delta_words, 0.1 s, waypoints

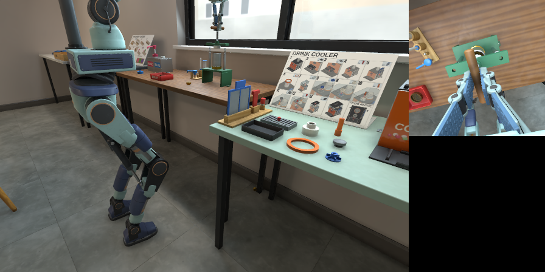R 73 -61 1320, 0 100 0, 69 0 -73, 15. Base. Camera 1036, 0 42 91, 100 0 0

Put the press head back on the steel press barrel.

R up 2 near 1 tipaway 0 close 14
